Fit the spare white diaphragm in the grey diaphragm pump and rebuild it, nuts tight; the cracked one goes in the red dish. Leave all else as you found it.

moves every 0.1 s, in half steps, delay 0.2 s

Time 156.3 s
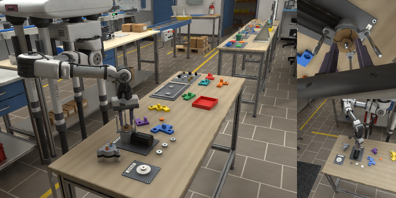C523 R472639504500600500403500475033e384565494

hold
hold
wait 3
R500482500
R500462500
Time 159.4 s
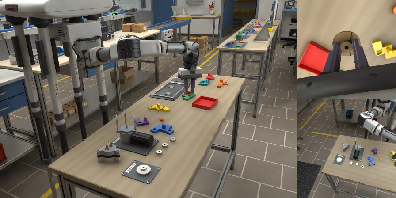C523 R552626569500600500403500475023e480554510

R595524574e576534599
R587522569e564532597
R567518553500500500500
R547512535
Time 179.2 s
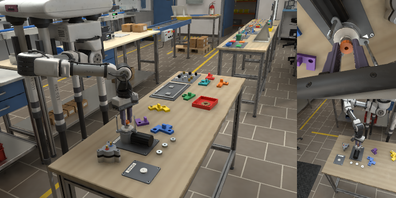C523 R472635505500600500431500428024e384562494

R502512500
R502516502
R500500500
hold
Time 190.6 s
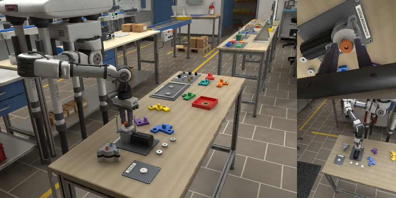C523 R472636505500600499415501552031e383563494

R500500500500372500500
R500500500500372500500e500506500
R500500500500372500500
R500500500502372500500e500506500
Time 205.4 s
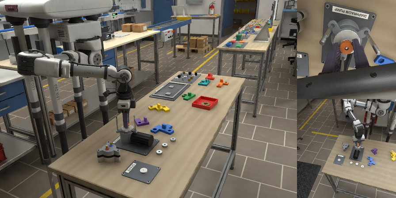C523 R472637505499600500513500599024e384561494

R502500500498556500500
R502500500498554500500e504490500
R502500500498554500500
R504500500498554500500
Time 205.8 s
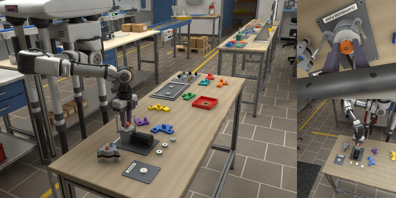C523 R472637505499600501563500578024e384561495

R502500500498554500500
R502500500496554500500e504490500
R502500500496554500500
R502500500498552500500e506486502
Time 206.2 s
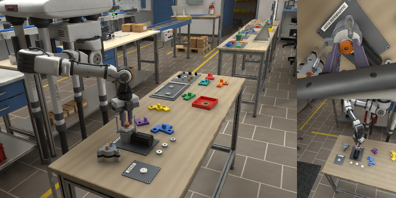C523 R472637505499600501587500550024e385560495

R502500500500542500500
R502500502500530500500
R502500502500522500500
R502500502500520500500
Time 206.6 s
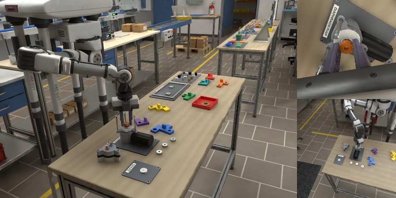C523 R472637505499600500598501518024e385557495

R502500500500520500500
R502500500500522500500
R502500500500532500500
R502500500500544500500
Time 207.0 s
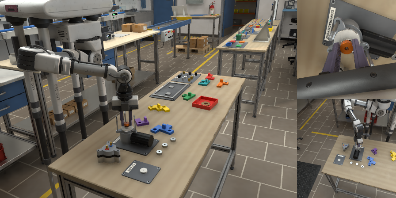C523 R472637505499600500600501506023e385557495

R502500500498554500500e502492500
R502500500498554500500
R500500500500486500500
R500500500502466500500
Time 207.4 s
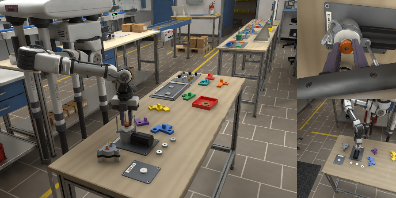C523 R472637505499600501598501480023e385557495

hold
hold
hold
R500500500500518500500
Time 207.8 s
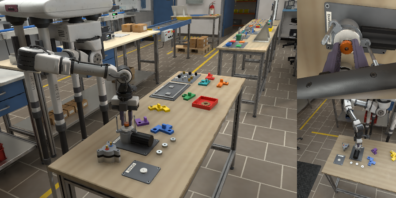C523 R472637505499600501599501486023e385558495

R500500500500536500500e502492502
R500500500498550500500
R500500500498550500500
R500500500498536500500
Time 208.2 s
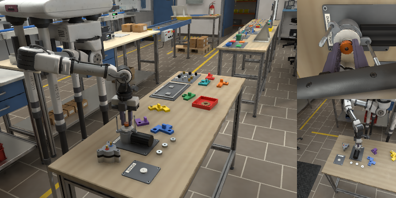C523 R472637505500600501596500472023e385557495

hold
hold
hold
R500500498500504500510
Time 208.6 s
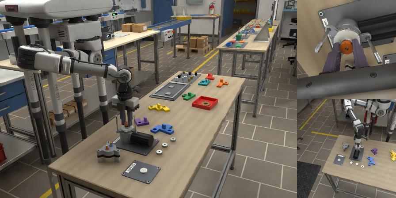C523 R472637505500600500589500455023e385556495

hold
hold
R500500500
R500490500
R500474502
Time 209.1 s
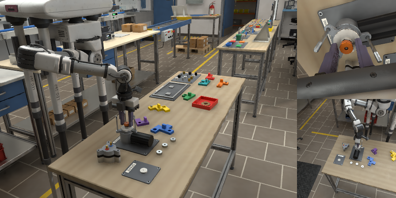C523 R472637505500600500589500454033e385556495

R500452500
R500432500e490460516
R500424498500500500540
R498430498500496500540
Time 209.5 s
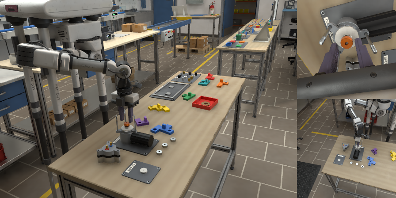C523 R472630505500600500589500454033e384554496

R492446488500484500540
R481466468502466500540
R471486450502446500540
R465504439502426500528e466536507
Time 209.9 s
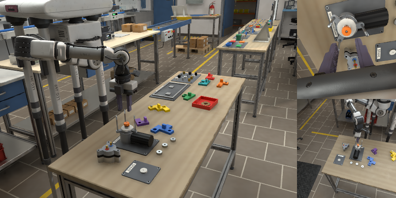C523 R471617503500600500592500461041e382548500

R463514433500414500500e468538507
R463520433500408502500
R463526435500404502500
R465534439500402500500e476546504
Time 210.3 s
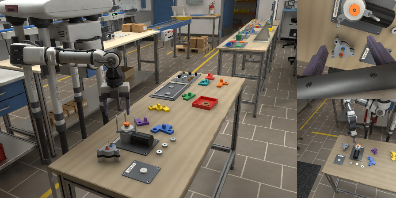C523 R464618490500600500599500512076e375554501

R465540443500408500500e482542504
R469546446500414500500e484536504
R475548458500428500500
R486546472500446500500
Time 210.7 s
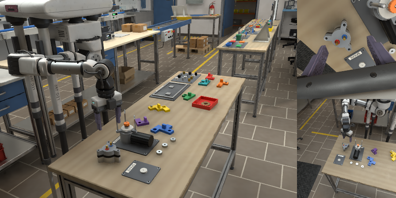C523 R457625478500600500571500570076e370564502

R494534486500468500500
R498518494500486500500
hold
hold
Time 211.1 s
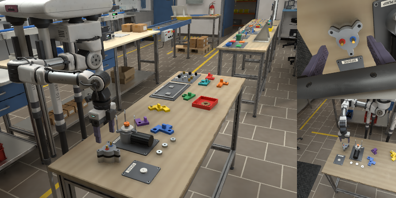C523 R454633473500600500544500590076e369571502

hold
R512498498
R522500494
R520524492
R512554496500502500500
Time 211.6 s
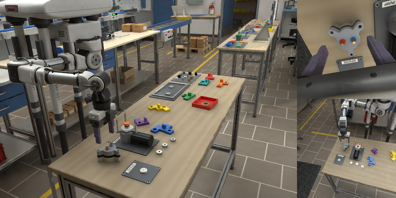C523 R455633473500600500544500590076e369571502

R504574498e508532494
R502578500
R500568500498500500500
R500552502
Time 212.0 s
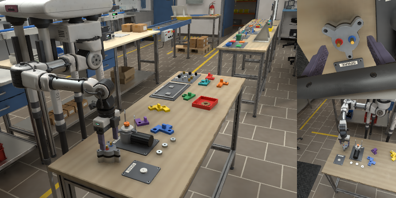C523 R458642471500600500545500589076e372576499

R500540500
R500534500
R500522500
hold
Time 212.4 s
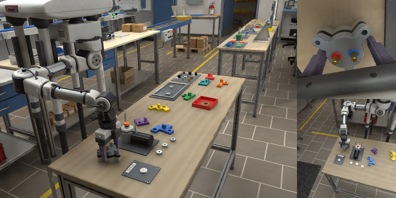C523 R458654471500600500545500589076e373581499

hold
R500498500500500500460
R500500500500500500460
R500500500500500500460
hold
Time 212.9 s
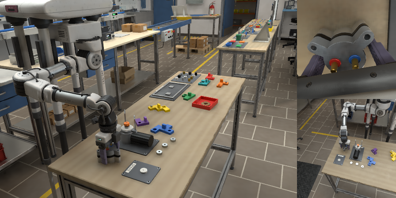C523 R458657471500600499545500589076e373583499

R500500500500500500460
R500500500500500500490
R500500500500500500490
R500500500500500500490
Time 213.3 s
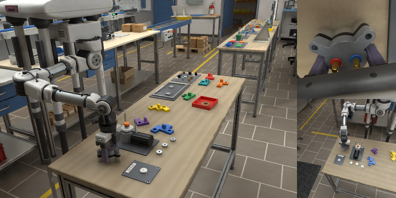C523 R458657471500600499545501589058e373583499

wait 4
R500476500
R500450502e498468500
R502416504e496452500
R506392512
R512374524e502436502
R517372538e508432502
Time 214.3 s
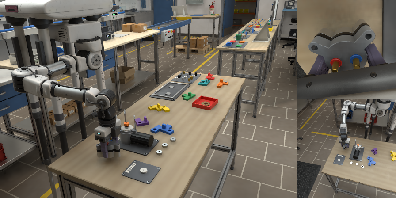C523 R458648472500600499545501589058e372578499

R527376558e510432502
R535390575e520440498
R544418595e530452492
R550448605e536460487
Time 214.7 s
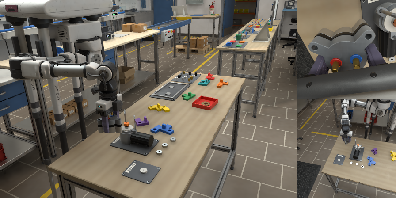C523 R462623479500600499545501589058e373565500

R546492595
R535526573
R521544542
R508542516
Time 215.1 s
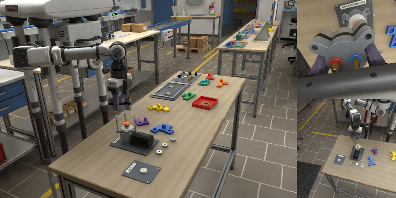C523 R470612499499600499545501589058e380557498

R502526502
hold
hold
hold
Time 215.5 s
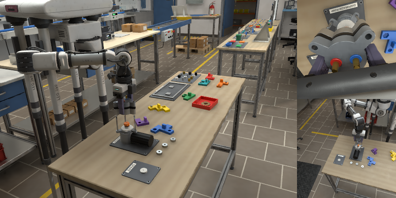C523 R473620504500600500545500589058e383560495

R500500500
R500506500
R500510500
R500510500
R500508500
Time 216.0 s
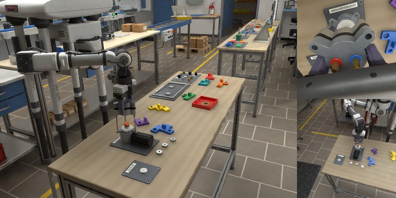C523 R473620504500600500545500589058e383561495

R500508500e498498500
R500510500e498498500
R500510500
R500510500
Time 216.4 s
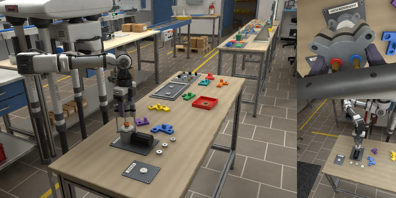C523 R473623504500600500545500589058e383562495

R500508500
R500510500
R500510502
R500510502
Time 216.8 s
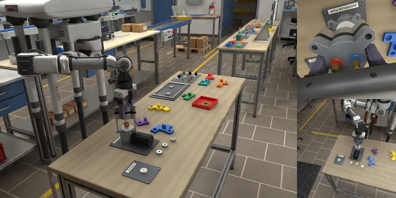C523 R473625504500600500545500589058e383562495

R500508500
R500510500
R500510500
R500510500
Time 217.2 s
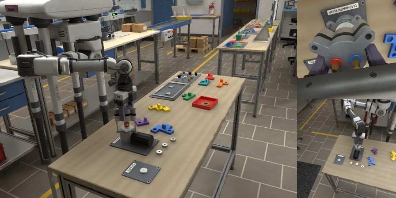C523 R473628504500600500545500589058e383564494

R500508500
R500508500
R500510500
R500512500
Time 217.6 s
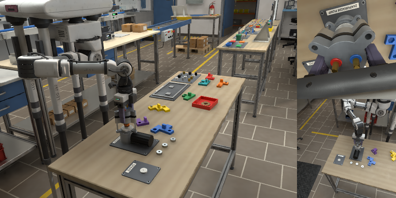C523 R473630504500600500545500589058e384565494

R500510500
R500508500
R500510500
R500510500
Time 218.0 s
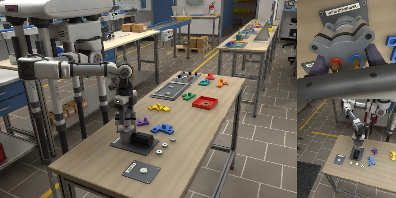C523 R473633504500600500545500589058e384566494

R500510500
R500508502
R500510502e500496500
R500510500
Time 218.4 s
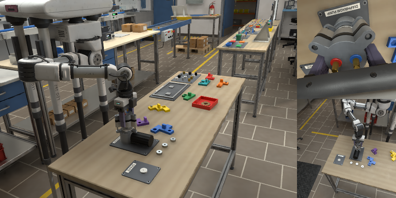C523 R473635504500600500545500589058e384568494

R500510500
R500508500
R500510500
R500510500
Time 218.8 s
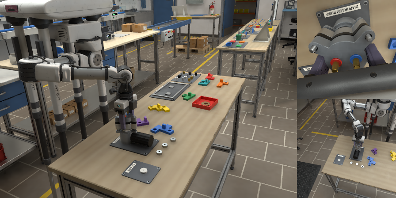C523 R473637504500600500545500589058e384568494

R500512500
R500498500
hold
hold
